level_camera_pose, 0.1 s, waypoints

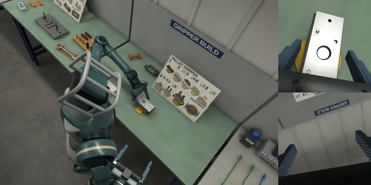R 88 830 254, 51 7 86, -86 -8 51, 110. L 167 1167 739, 47 74 -48, -70 -2 -72, 84. Base. Camera 1253, 9 82 57, 99 -11 0
R522708314551507586414492551110 L542792435547574452430498428084 B500500500

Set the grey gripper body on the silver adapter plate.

L541788435547574452430498429084
